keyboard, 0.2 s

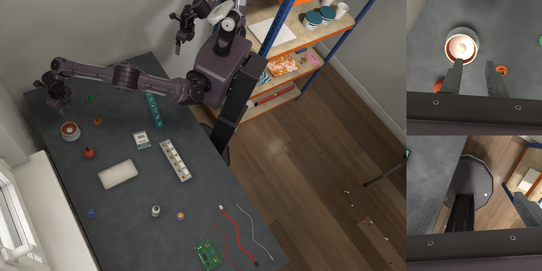R 117 1234 1196, 0 100 0, 48 0 88, 110. L -414 1313 790, 0 100 0, 38 0 92, 32. Base. Camera 1489, 16 87 47, 98 -18 0

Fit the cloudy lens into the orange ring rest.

R> d1 f12 L> d1 f12
